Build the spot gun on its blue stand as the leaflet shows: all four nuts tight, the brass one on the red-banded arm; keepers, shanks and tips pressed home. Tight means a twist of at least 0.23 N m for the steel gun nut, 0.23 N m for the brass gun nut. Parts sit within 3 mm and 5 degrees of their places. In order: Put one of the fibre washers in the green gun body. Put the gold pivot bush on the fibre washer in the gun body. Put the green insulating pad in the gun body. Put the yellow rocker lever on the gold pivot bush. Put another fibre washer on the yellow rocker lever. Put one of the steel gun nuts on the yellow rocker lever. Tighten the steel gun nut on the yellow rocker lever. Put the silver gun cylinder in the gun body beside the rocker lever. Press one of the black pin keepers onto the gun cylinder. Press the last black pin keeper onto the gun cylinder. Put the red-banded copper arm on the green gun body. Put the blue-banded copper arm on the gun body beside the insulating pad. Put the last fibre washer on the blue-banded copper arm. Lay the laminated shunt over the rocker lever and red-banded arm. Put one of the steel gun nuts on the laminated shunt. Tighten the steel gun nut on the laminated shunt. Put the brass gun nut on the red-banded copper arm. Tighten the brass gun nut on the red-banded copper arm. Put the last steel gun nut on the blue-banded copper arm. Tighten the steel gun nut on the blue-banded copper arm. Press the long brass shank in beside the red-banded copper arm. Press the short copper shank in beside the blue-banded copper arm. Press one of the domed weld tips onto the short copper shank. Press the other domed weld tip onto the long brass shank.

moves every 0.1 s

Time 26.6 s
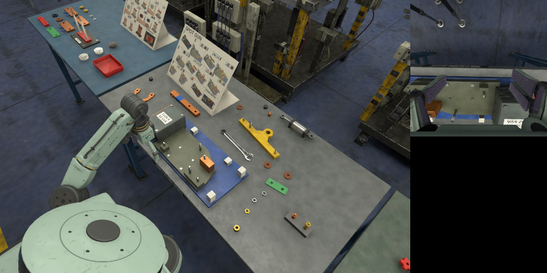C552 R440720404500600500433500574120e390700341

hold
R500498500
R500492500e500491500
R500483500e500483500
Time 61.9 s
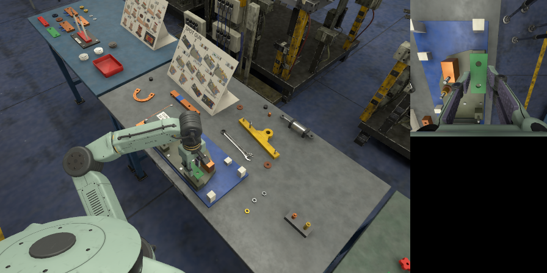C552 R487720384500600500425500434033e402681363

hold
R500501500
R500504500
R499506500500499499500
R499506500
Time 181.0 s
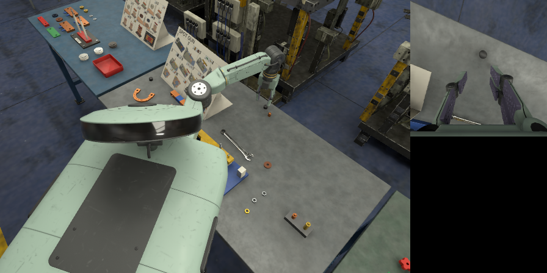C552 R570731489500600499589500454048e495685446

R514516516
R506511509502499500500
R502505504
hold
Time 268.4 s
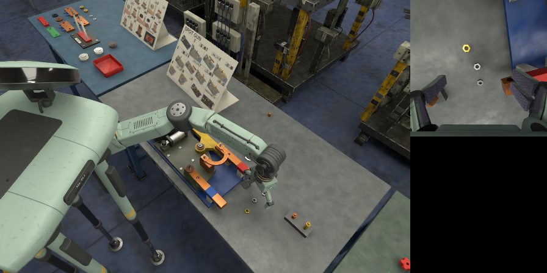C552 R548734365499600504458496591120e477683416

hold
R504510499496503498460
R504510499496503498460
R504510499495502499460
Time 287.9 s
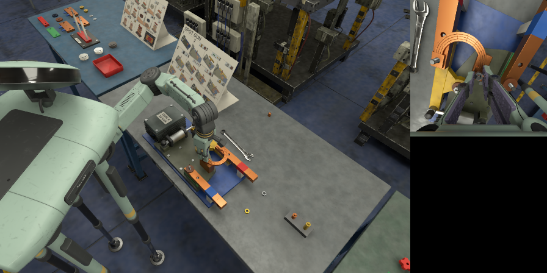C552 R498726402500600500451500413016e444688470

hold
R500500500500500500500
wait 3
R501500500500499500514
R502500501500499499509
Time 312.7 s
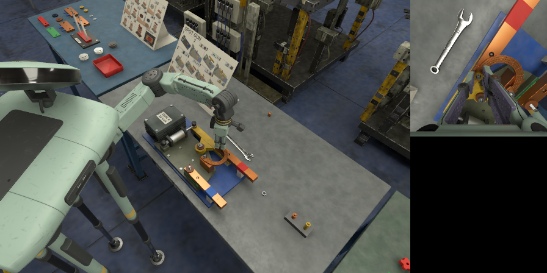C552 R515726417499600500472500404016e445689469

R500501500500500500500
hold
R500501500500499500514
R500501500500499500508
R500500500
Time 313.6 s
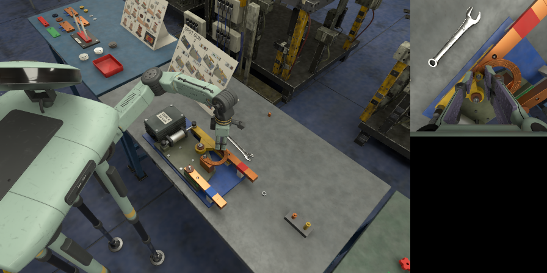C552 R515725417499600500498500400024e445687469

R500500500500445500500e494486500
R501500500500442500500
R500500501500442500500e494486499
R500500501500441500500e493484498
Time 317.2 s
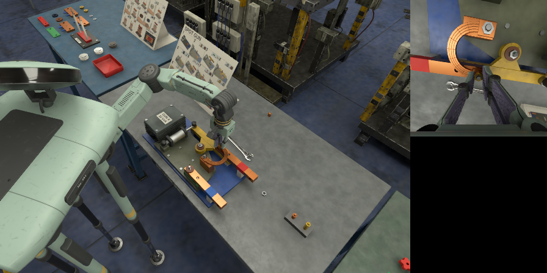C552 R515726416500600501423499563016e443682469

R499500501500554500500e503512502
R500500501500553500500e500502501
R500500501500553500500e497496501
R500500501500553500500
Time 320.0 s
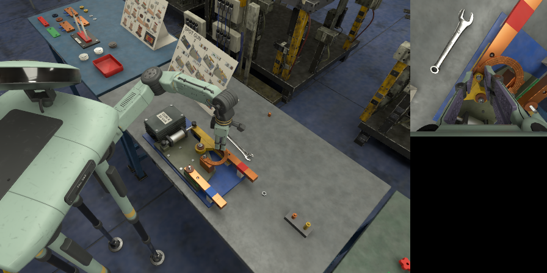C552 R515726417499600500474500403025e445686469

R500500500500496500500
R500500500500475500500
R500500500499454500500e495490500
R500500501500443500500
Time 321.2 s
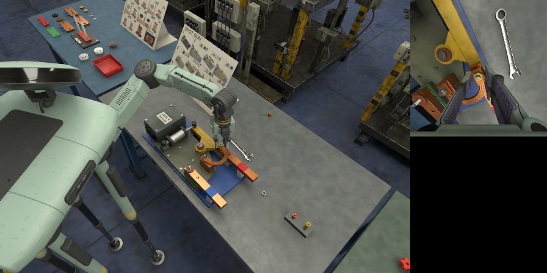C552 R515726417501600499597499526025e440676468

R499501500500442500500e500501501
R499500500500441500500e500500500
R500500500500441500500e500499499
R500499500500442500500e502501499
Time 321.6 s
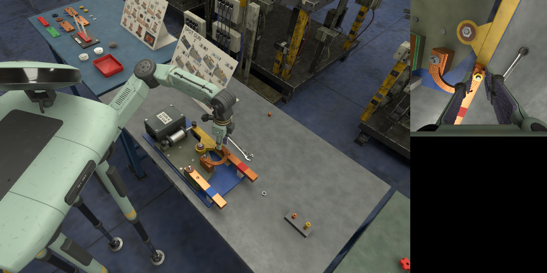C552 R515726417501600500533499594025e440676468

R500499499500442500500
R500501499500441500500e502502500
R500500499500442500500
R500500499500442500500e501500499
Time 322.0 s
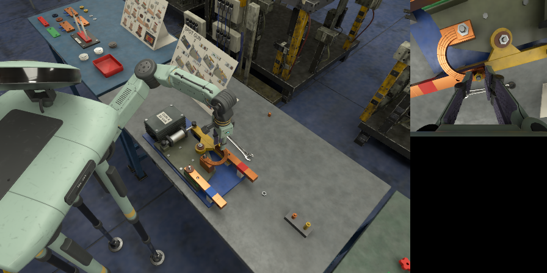C552 R514726417500600501449499586025e441676468

R501500500500441500500
R501501500500441500500e501501500
R501500500500442500500e502503500
R500500499500443500500
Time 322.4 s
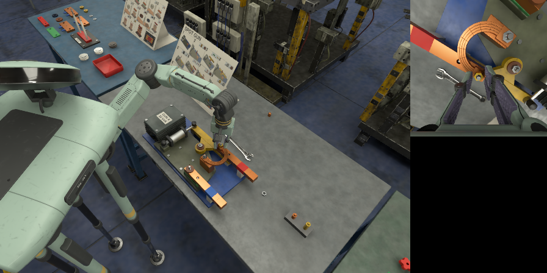C552 R515726417499600501404499527025e441676467

R500500499500446500500
R500499500500467500500e499498500
R501499501500488500500
hold
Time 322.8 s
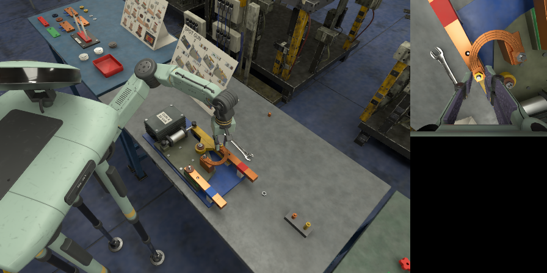C552 R515726417499600501403499475025e441675467

hold
R499500499500500499482
hold
R500500500500501500500
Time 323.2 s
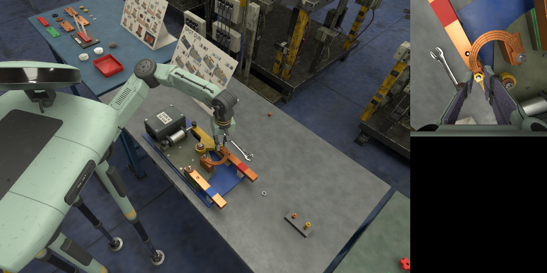C552 R515726416500600501403500475017e441674467

R500500500500505500500
R500500500500523500500
R500500500500542500500
R499500500500551500500e504513503
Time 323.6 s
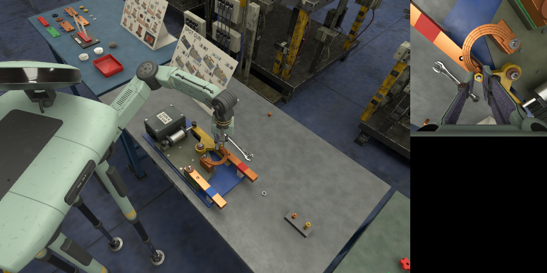C552 R515726416500600501402500517016e442678468

R499500500500553500500
R499500500500554500500
R500500501500554501500e504513502
R500500501500553501500
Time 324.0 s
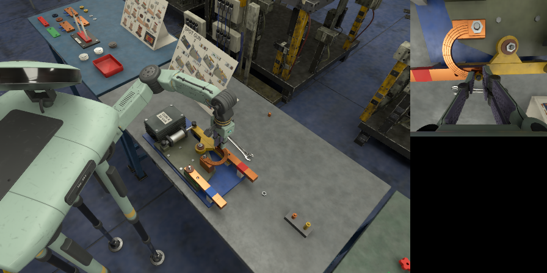C552 R515726417500600501437500578016e444684469

R500500501500553500500e500502501
R500500501500553500500e497496501
R500500501500554500500
R500500501500553500500e499501501
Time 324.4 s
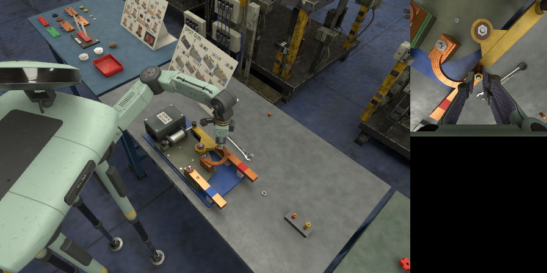C552 R514726417500600500521500598016e444686470

R500500501500554500500e497495500
R500500501500554500500
R500500501500553500500e501505501
R501500501500554500500e498495500
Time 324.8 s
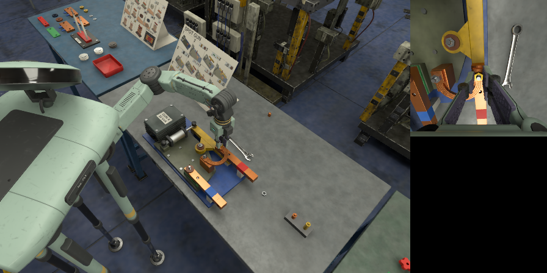C552 R515726417500600500579500561016e444686470

R501500501500554500500e499498500
R501500500500554500500e501505501
R501500500500555500500e499498500
R501500500500553500500e499498500
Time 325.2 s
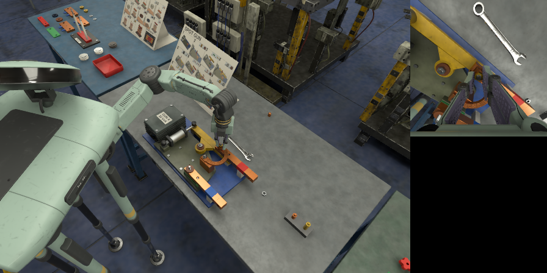C552 R515726417500600500597500475016e444685469

R501500500500554500500e501503500
R501500500500553500500e499498500
R501500500500553500500e500499500
R501500500500554500500e501502500
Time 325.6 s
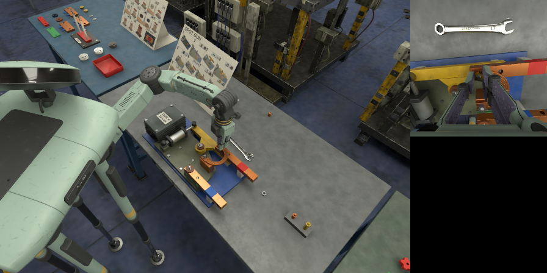C552 R515726417500600500550500413016e444685469

R500500499500554500500e500497499
R500500499500555500500e500498499
R500500499500550500500
R500500500500531500500
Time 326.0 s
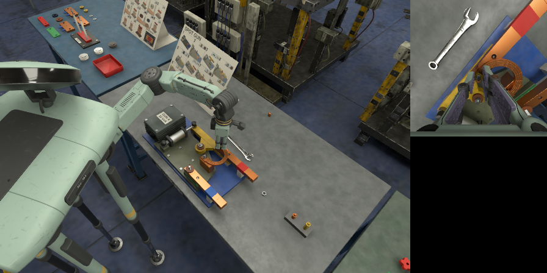C552 R515726417500600500478500402016e445686469

R500500500500512500500
hold
hold
R500500500500500500514
R500500500500499500509
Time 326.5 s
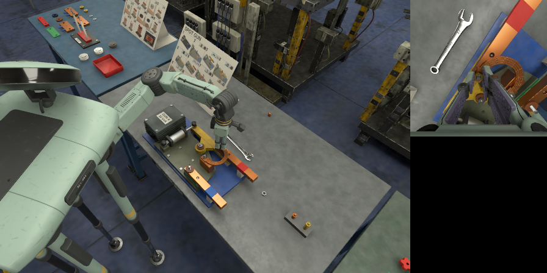C552 R515726417500600500473500404016e445687469

hold
R500500500500496500500
R500500500500476500500e497492500
R500500500500454500500
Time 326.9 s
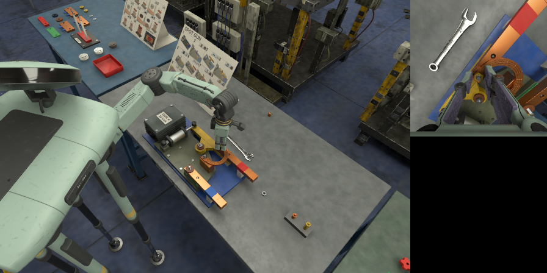C552 R515726417499600500488500401025e445686469

R500500501500443500500e494485499
R500501501499442500500
R500499501500441500500e493484498
R499500500500442500500e493482497
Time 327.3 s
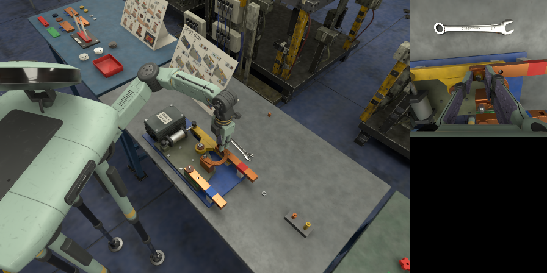C552 R515726417500600499567500426025e442680469

R499499500500441500500
R499500500500442500500e497495500
R500500501500441500500
R500500500500441500500e500504502
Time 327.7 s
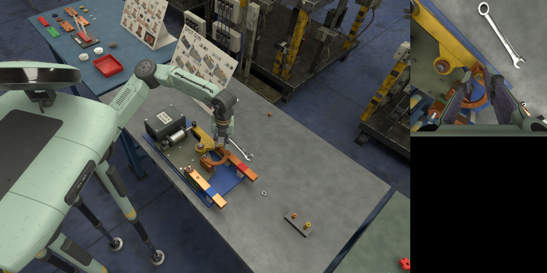C552 R515726417500600500600500505025e440676468

R499500500500443500500
R499501500500442500500e500500500
R500499500500442500500e500500500
R500499499500442500500
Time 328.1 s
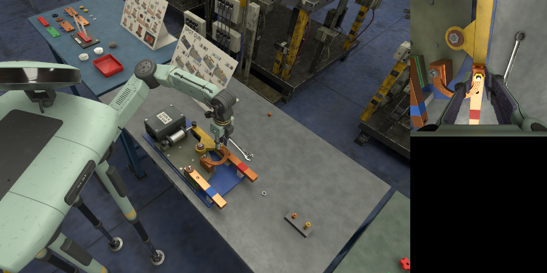C552 R515726417501600500561499579025e440676468

R500500499500442500500e500500500
R500500499500442500500
R500501500500441500500e502503500
R500500500500441500500
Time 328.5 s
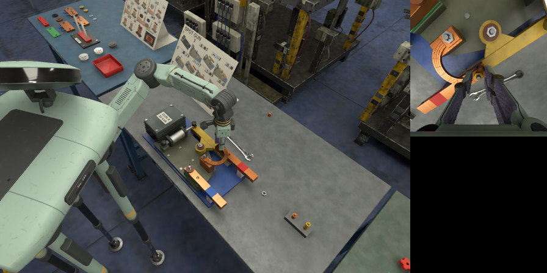C552 R515726417500600501479499598025e441676468

R500500499500441500500e501502500
R500499499500442500500
R501500499500443500500e500500500
R501500500500443500500e502503500
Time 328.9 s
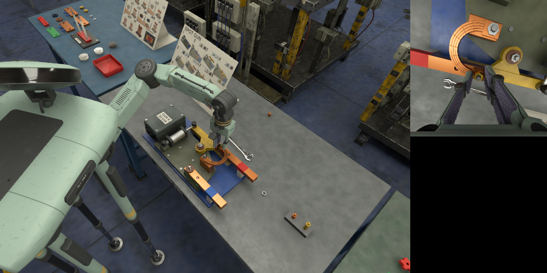C552 R515726417500600501411499546025e441675467

R501501500500442500500
R501500500500445500500
R500499500500465500500e498497500
hold
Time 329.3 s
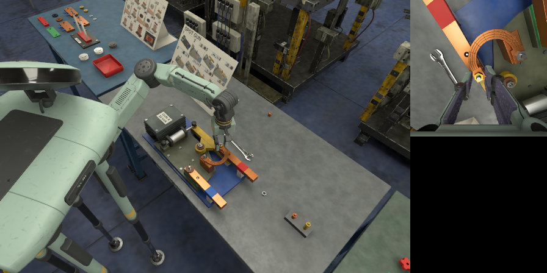C552 R515726416499600501403499476025e441674467

hold
hold
R500500499500500500482
hold
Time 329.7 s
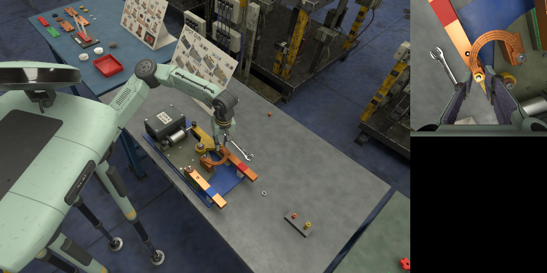C552 R515726416499600500403499474023e441675467

R500500500500501500500
R500500500500505500500
R500500500500523500500
R499500500500542500500
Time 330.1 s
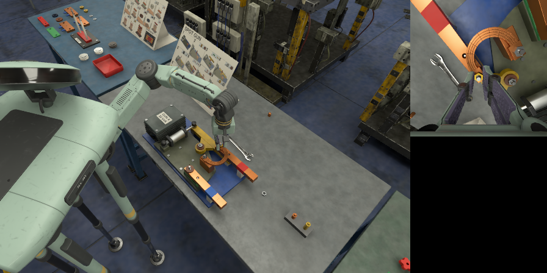C552 R515726416499600501400499498016e442676467

R499500500500551500500e503513504
R499500501500554500500
R500500501500554500500e503513503
R500500501500553500500
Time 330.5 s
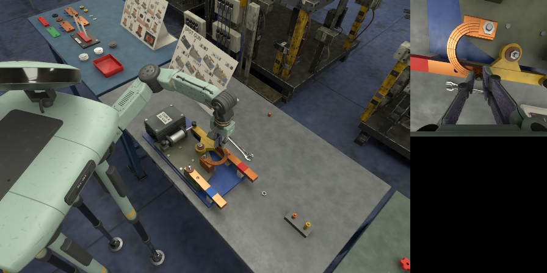C552 R515726417500600501429499570016e443682469

R500500501500554500500
R500500501500554500500e499503502
R500500501500554500500e497496501
R500500501500554500500e499501501
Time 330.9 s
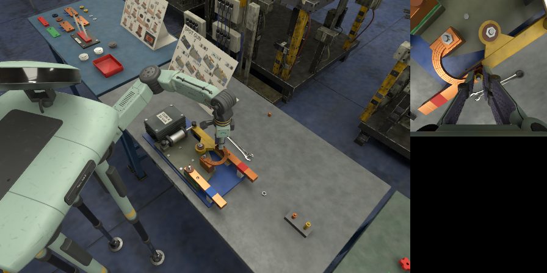C552 R514726417501600501491499600016e444685470

R501500501500554500500e501505501
R501500501500553500500e498497500
R501500501500554500500e499499500
R501500500500554500500e500503501
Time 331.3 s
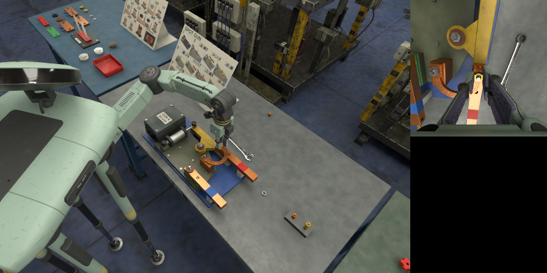C552 R514726417501600500566500575016e443685470

R501500500500554500500e499497500
R501500500500555500500e500499500
R501500500500554500500e501503500
R501500500500554500500e500497499
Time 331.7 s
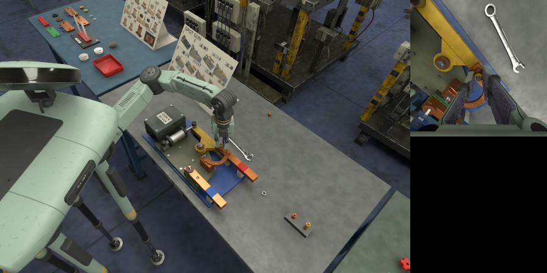C552 R515726417500600500600500494016e444686470

R501500500500555500500e500500500
R501500500500551500500
R501500499500541500500e501503500
R500500500500529500500e496489499
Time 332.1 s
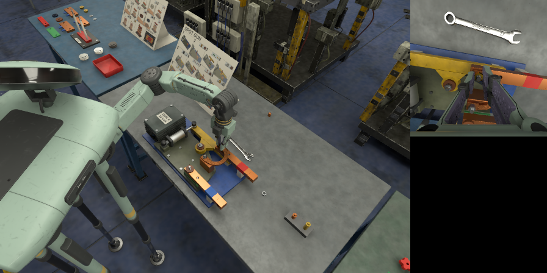C552 R515726417500600500575500434016e445687469

R500500500500521500500
R500500500500515500500
R500500500500510500500
R500500500500506500500
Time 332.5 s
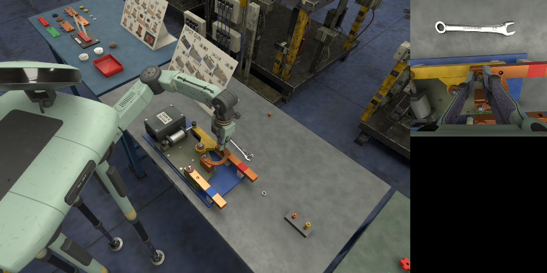C552 R515726417500600500560500420016e444685469

R500500500500504500500e499498500
R500500500500503500500
R500500500500504500500
R500500500500500500500
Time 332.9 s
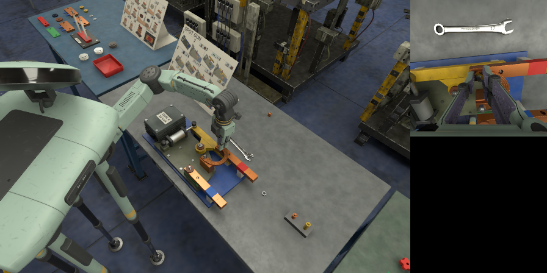C552 R515726417500600500557500418016e444685469

R500500500500498500500
hold
hold
hold
R500500500500500500515
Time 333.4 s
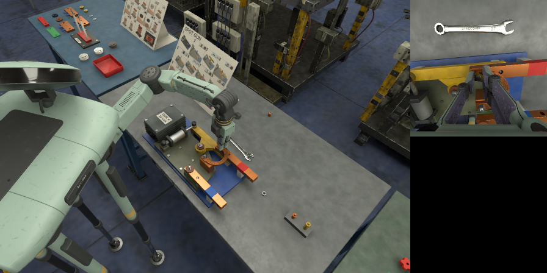C552 R515726417500600500559500419016e444685469

hold
hold
hold
hold
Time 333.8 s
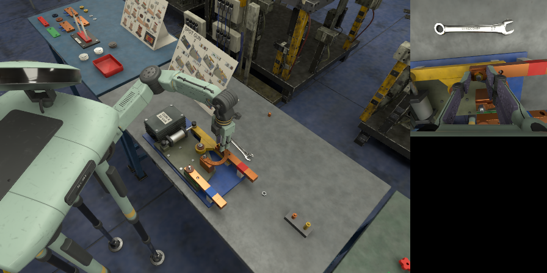C552 R515726417500600500559500419031e444685469

hold
R501497499500499500500
R503488497500497500500
R507479492500493500500
R518479481500486500500e517484479
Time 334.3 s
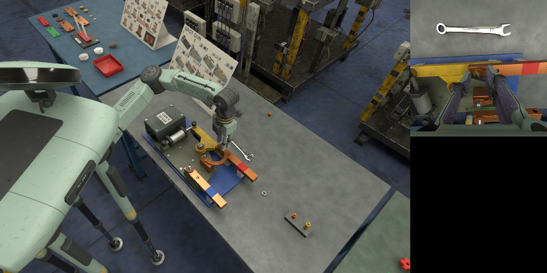C552 R517722416500600499563500422031e446682467

R529484470500479500500e527484468
R535492463501476500500e532488461
R538498461501474500500e533492457
R539502460500474499500e532498456
